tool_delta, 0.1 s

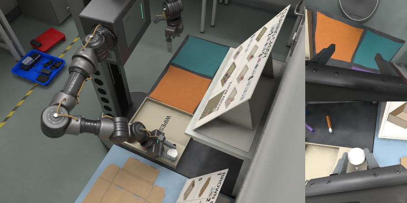R -8 1182 607, 70 71 -10, -14 0 -99, 44. L 26 1039 1147, 0 100 0, 39 0 92, 110. Base. Camera 1253, -6 80 60, 100 8 0

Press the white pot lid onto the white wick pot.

R499500500500498500490 L498498500500500500500 B500500500
